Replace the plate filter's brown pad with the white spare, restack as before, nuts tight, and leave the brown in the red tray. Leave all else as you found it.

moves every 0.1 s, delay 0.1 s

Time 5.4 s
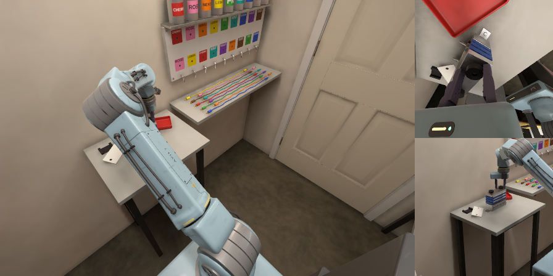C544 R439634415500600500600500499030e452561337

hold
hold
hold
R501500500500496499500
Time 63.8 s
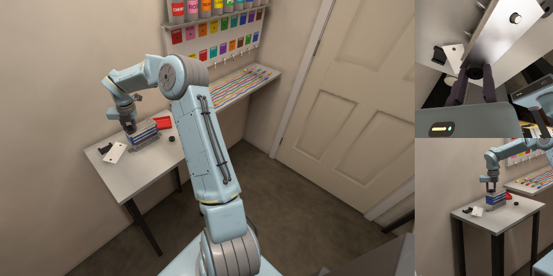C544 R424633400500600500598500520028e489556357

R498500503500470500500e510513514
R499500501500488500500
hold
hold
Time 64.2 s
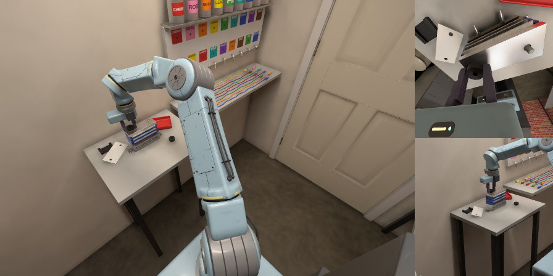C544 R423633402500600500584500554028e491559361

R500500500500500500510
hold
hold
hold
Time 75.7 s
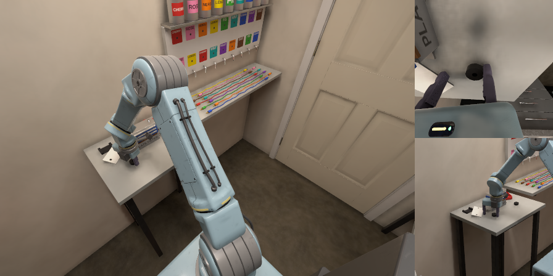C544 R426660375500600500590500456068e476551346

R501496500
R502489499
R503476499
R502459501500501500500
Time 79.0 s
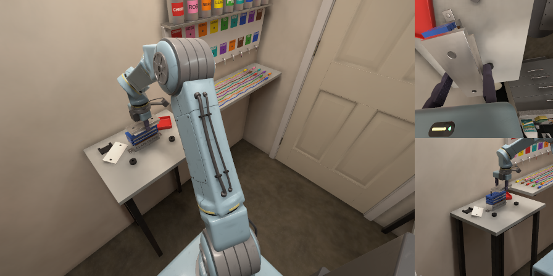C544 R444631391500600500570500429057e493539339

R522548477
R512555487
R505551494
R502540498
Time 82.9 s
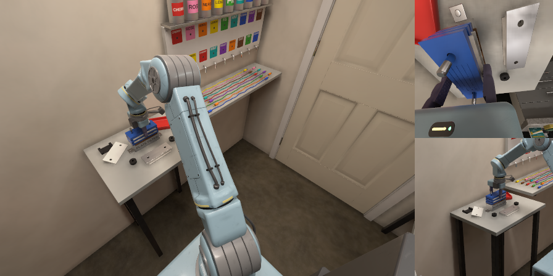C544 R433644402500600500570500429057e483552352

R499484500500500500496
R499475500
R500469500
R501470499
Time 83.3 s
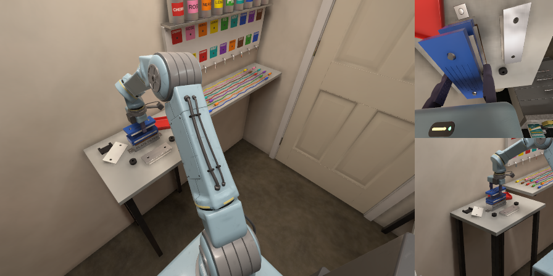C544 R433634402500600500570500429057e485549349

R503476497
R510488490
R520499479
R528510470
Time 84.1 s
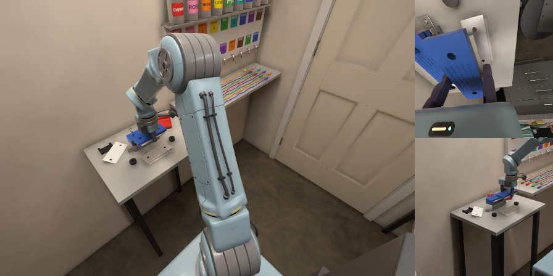C544 R449642385500600500570500429057e493539340

R505542495
R502532498
R500521500
R500512500
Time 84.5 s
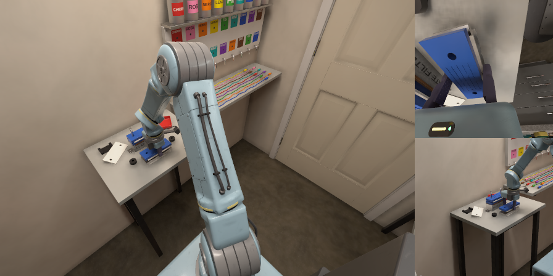C544 R451657384500600500570500429057e490545346

hold
R500500500
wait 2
R500500500500500500511
hold
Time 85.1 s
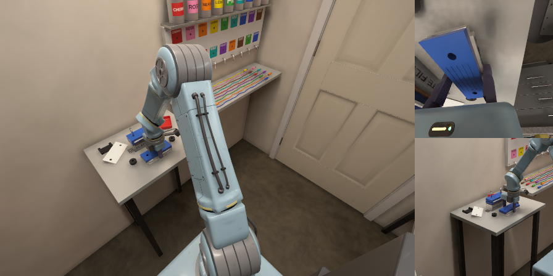C544 R451658384500600500570500429058e490545347

hold
hold
R501497499
R502491498
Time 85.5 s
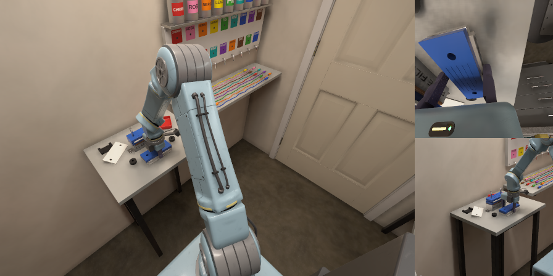C544 R451657384500600500570500429068e490545346

R501480498
R500466500
R495457506
R488457513
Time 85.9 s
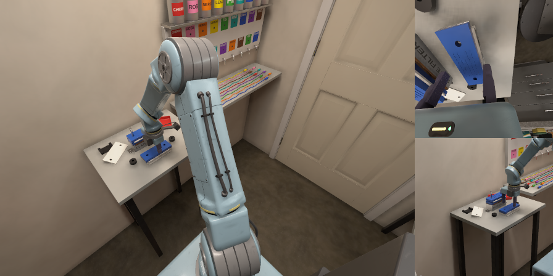C544 R450644385500600500570500429068e494539340

R478469523
R469485532
R468500534
R473507530
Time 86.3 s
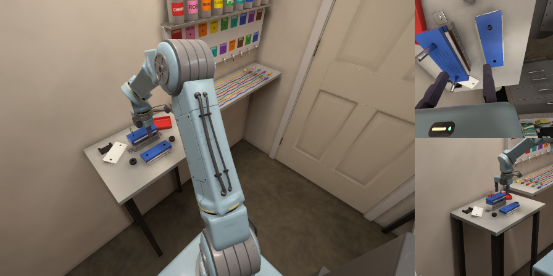C544 R438636396500600500570500429068e488544345

R482512520
R492519509
R498523502
R500523500
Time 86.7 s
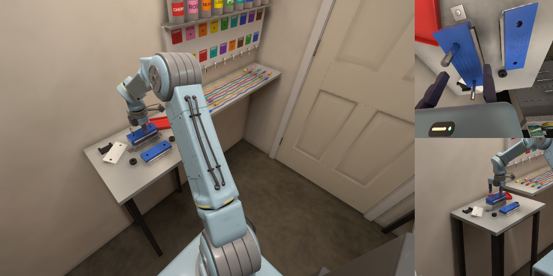C544 R433643402500600500570499429068e484552351

R500518500
R499509501
R498502502
hold
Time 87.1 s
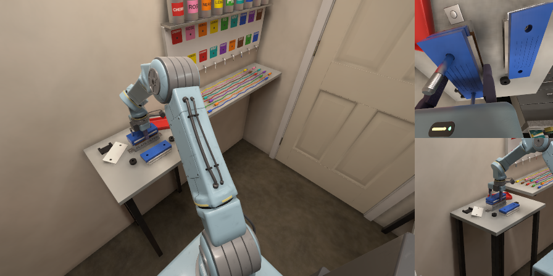C544 R433648402500600500570500429068e483554353

hold
R500500500
hold
R500500500500500500486
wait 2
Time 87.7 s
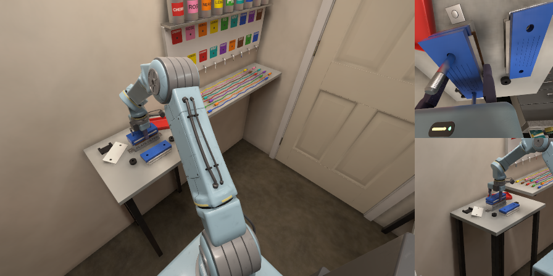C544 R433648402500600500570500429060e482554353

hold
hold
hold
R500494500500500500496
R500484500
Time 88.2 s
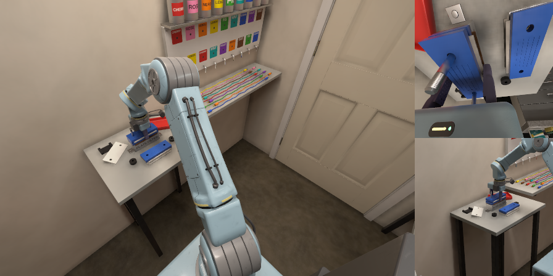C544 R433648402500600500570500429057e483554353

R500473500
R500467500
R500465500
R500468500
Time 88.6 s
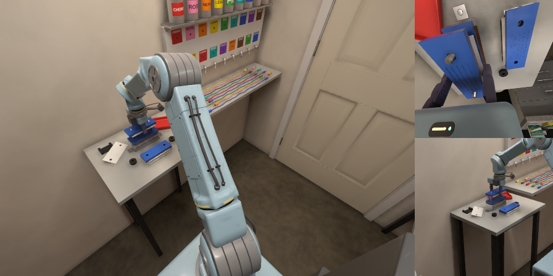C544 R433635402500600500570500429057e485549349

R504478496
R511491488
R521502478
R530511468
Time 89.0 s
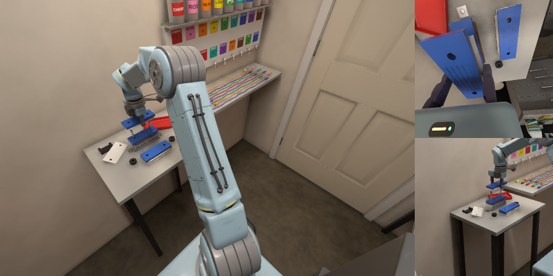C544 R436628399500600500570500429057e489543343

R532522466
R528536470
R518542480
R509542490
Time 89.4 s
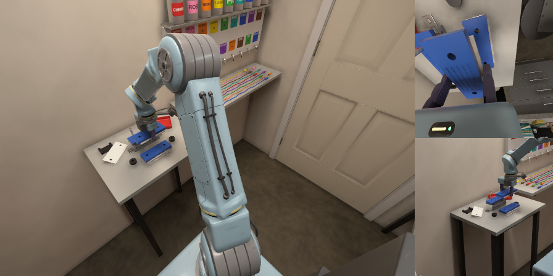C544 R449640386500600500570500429057e493539340

R503533497
R501523499
R500512500
hold
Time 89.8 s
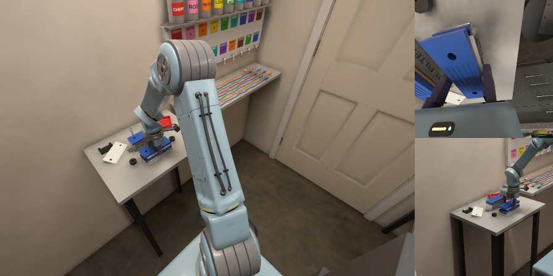C544 R451653384500600500570499429057e491543345

hold
hold
R500500500500500500510
R500500500500500500509
hold
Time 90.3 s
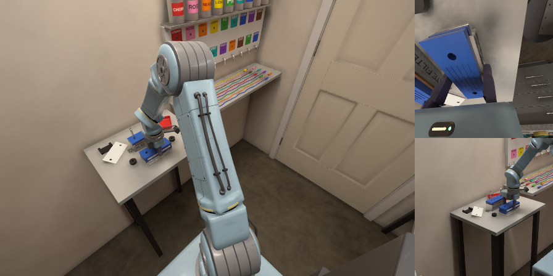C544 R451654384500600500570500429061e491543345

hold
R500497499
R501491498
R502483498
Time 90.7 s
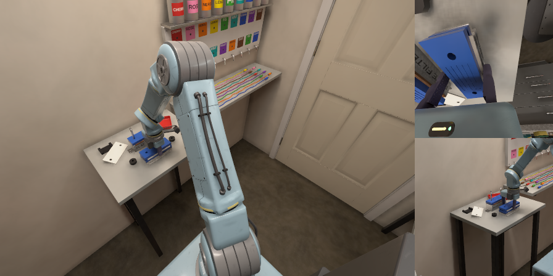C544 R451653384500600500570500429066e492542344

R501475499
R495474506
R484479518
R474485529
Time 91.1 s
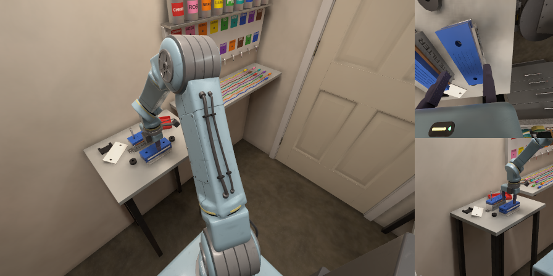C544 R449642386500600500570500429066e493540341

R466487536
R467491535
R475498527
R485507517
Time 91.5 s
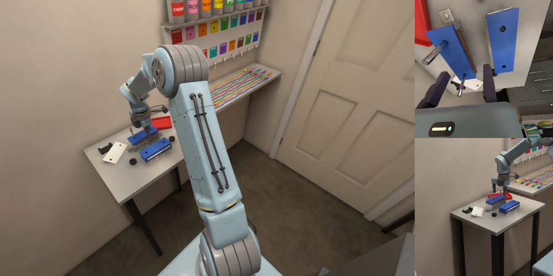C544 R436638400500600500570499429066e485549349

R494518507
R499524501
R500524500
R499517500
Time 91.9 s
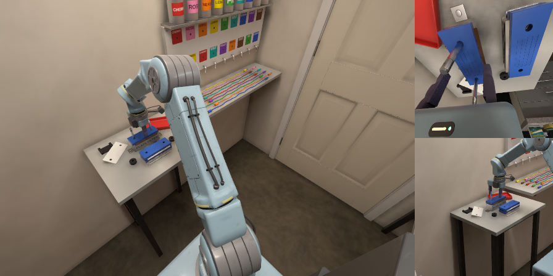C544 R433645403500600500570500429066e482554353

R498509501
R498502502
hold
hold
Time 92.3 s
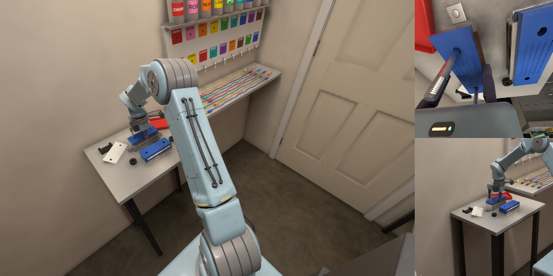C544 R432649403500600500570500429066e482555354

hold
R500500500500501500478
hold
hold
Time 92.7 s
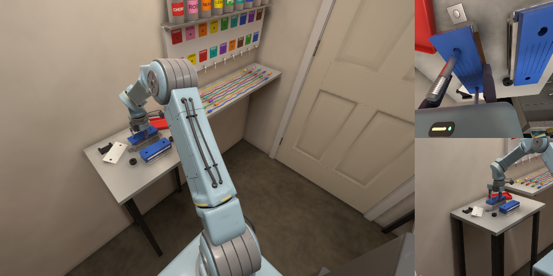C544 R432649403500600500570500428051e482555354

hold
hold
hold
R500494500500499500496
R500483500
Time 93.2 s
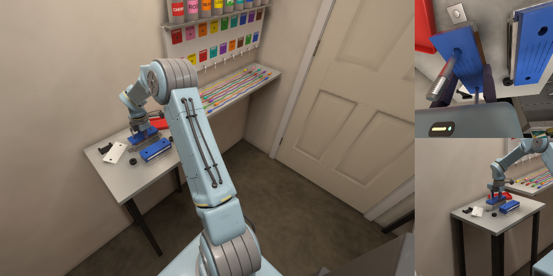C544 R432649403500600500570500428047e482555354

R500471500
R500463500
R500462500
R500465500
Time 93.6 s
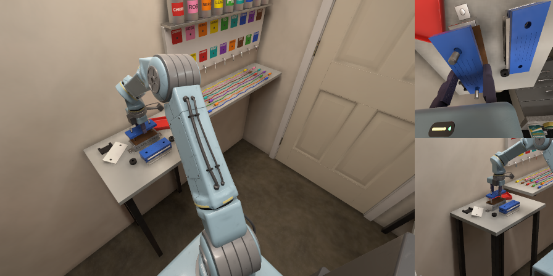C544 R432636403500600500570500429047e484549349

R505475494
R514490484
R524505474
R533517465
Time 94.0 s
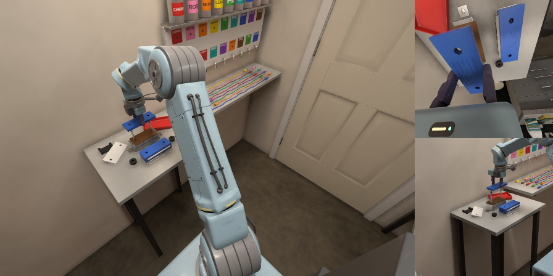C544 R436627398500600500570500429047e489542343

R532528466
R525539473
R514541484
R506531494
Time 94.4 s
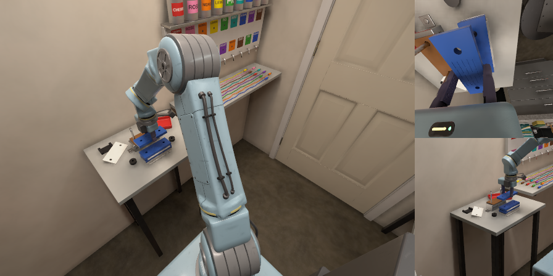C544 R449642386500600500570500429047e493540341

R501517499
R500507500
hold
hold
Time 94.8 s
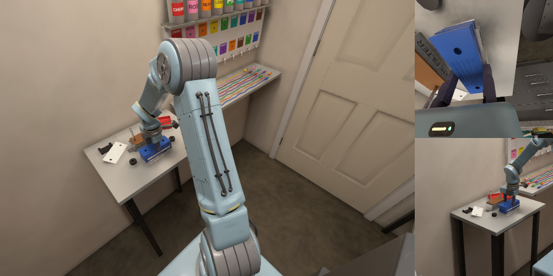C544 R449648385500600500570500429047e492541343

R500500500500500500521
hold
hold
hold
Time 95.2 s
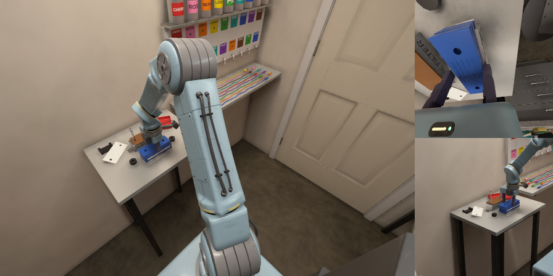C544 R449648385500600500570500429069e492541342

R500499500
R501493499
R501485499
R497476504
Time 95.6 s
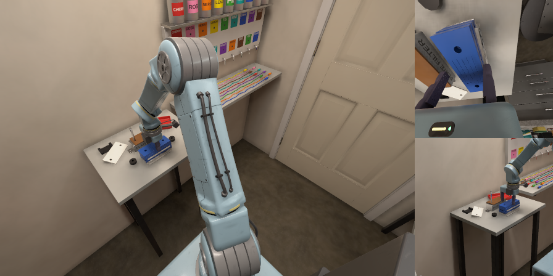C544 R450645385500600500570500429068e493540341

R489472512
R476481526
R467494536
R468505534
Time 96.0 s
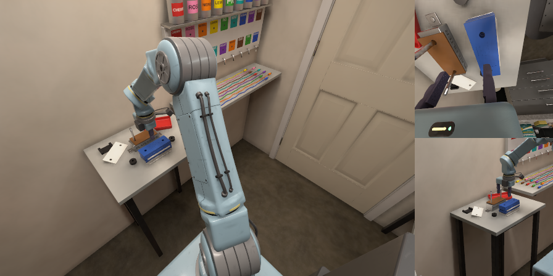C544 R440637395500600500570500429068e489543344

R476510526
R487518514
R497526504
R500527500
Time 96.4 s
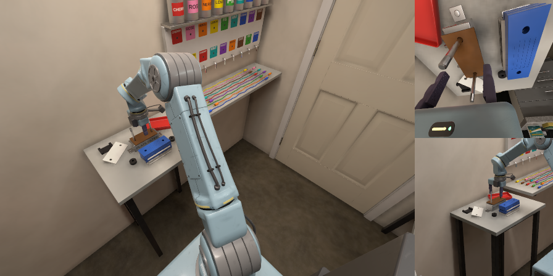C544 R434644402500600500570499429068e483552352

R500523500
R499514501
R498505502
hold
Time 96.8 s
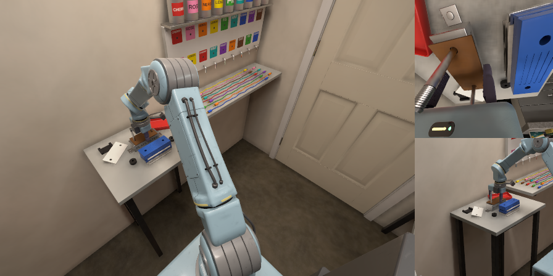C544 R433651402500600500570500429068e482555354

hold
hold
R500500500500501500486
hold
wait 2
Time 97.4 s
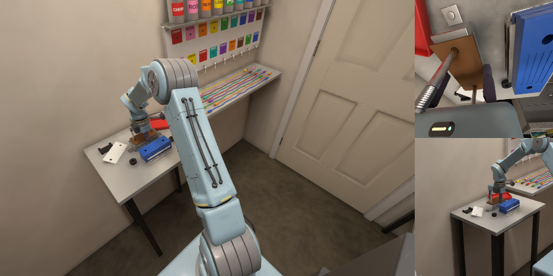C544 R433651402500600500570500428058e482555354

hold
hold
R500494500500500500496
R500483500
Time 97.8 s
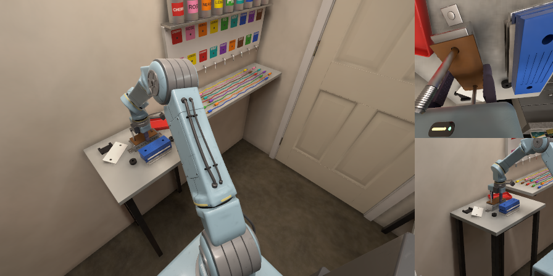C544 R433650402500600500570500428057e482555354

R500472500
R499464500
R499462500
R500464500
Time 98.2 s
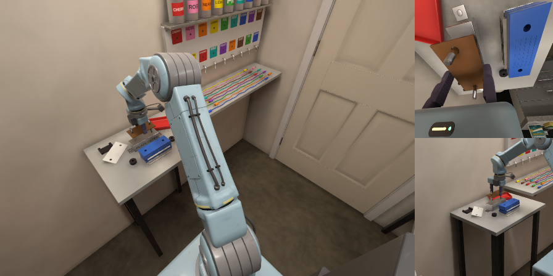C544 R433636402500600500570500428057e484549349

R501469502
R501474506501502500500
R504485518504508502500
R508498535509516503500
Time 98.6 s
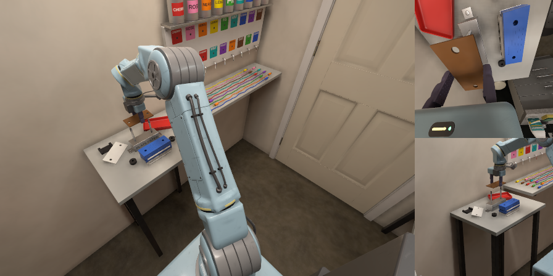C544 R434624406499600503566503425057e486546347

R511510550511522505500
R511519555512525507500
R512530550512523507500
R509543539509517506500
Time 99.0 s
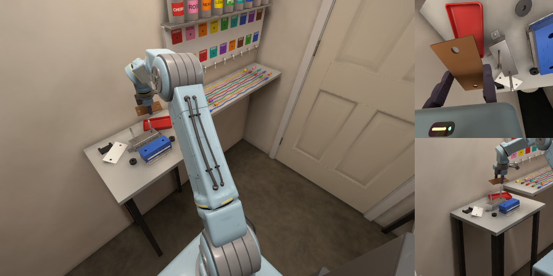C544 R438632428494598521535521409057e485554354

R505544523506510504500
R503536511503505502500
R501523503
R500510500
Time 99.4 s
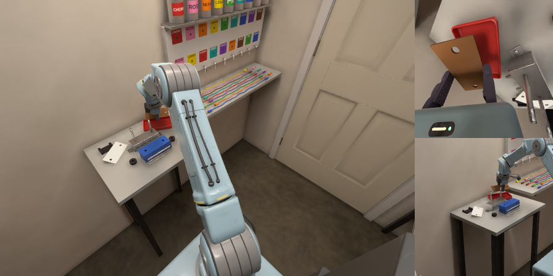C544 R440647435493596526526527407057e483561360

R500503499
hold
hold
R499507500
R499515500
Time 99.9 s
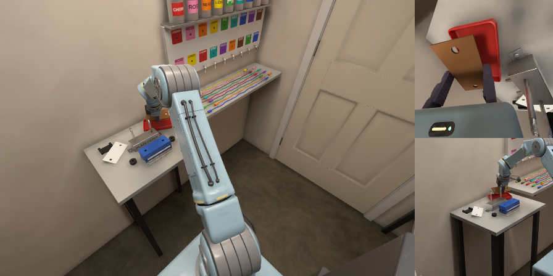C544 R440648434493596526526527407057e483562360

R499520499
R499519499
R500516500
R500510500
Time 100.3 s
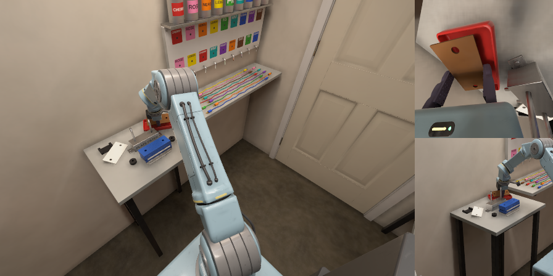C544 R439657434493596526526527407057e481565362

R500505500
R500502500
hold
hold
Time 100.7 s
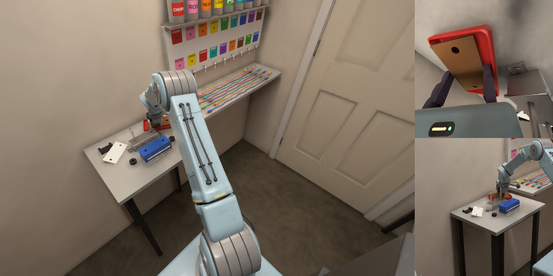C544 R439659434493596526526527407057e481566363

R500500500500501500510
R500500500500501500504
hold
hold
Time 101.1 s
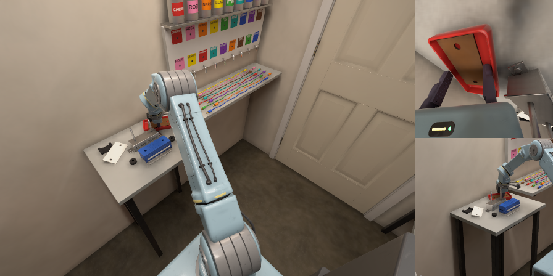C544 R439659434493596526525527407061e481566363

R500498500
R500489500
R500476500
R498461498500501501500
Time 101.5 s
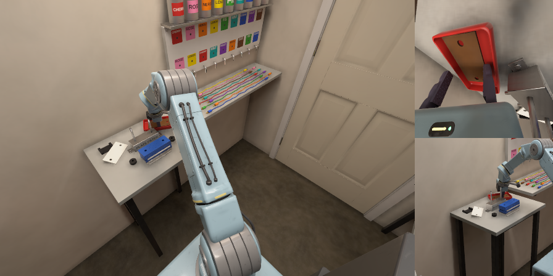C544 R439653434493596526525527407061e482563361

R495450496499505501500
R490445491498512503500
R483447485496519505500
R475455478494528508500
